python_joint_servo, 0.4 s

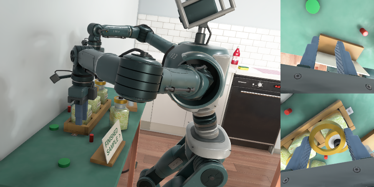R joints 111 36 -104 87 -74 90 -111, 511 -186 200, 0 -1 -100, -36 -93 1, 59. L joints 113 64 -110 118 -80 86 -128, 393 273 151, 0 0 -100, 0 -100 0, 30. Torso joints 363. Base. Camera 145 936 485, 9 -95 -31, -98 -13 11
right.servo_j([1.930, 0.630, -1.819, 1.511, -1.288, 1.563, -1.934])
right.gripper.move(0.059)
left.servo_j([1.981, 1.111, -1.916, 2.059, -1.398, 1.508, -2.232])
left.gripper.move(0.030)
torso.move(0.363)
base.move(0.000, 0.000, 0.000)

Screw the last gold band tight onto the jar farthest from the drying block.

right.servo_j([1.920, 0.411, -1.744, 1.475, -1.254, 1.572, -2.202])
right.gripper.move(0.051)
left.servo_j([1.981, 1.112, -1.916, 2.060, -1.398, 1.507, -2.232])
